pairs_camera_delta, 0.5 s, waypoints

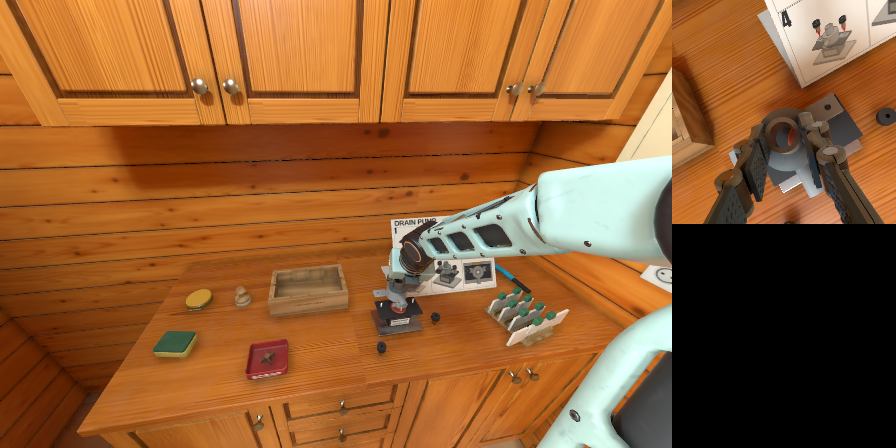R 188 171 670, 6 48 87, 99 6 -10, 29. Base. Camera 662, 0 -88 -48

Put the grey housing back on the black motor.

position x=+17 y=+27 z=+19 rotation rx=+0.1 ry=+0.0 rz=+0.0 grip=-29 | base forward=+0 left=+0 turn_left=+0.0
